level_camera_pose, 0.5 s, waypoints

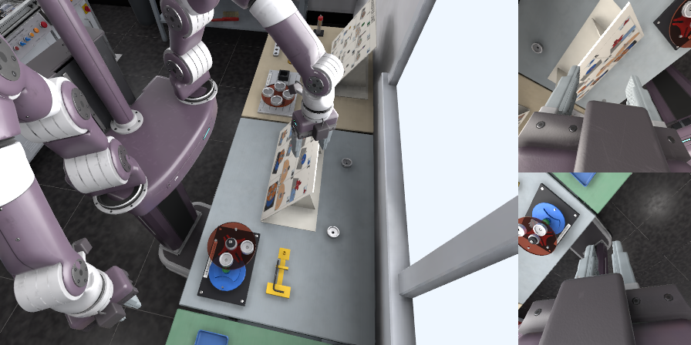R -280 606 85, 1 100 -1, -76 0 -65, 23. L 113 594 465, 0 100 -2, -95 -1 -32, 66. Base. Camera 1737, -3 84 55, 100 3 0
R430651271501600499424500435023 L528648366500600498405499468066 B500500500

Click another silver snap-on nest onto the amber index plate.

L555659389500600499441500419066
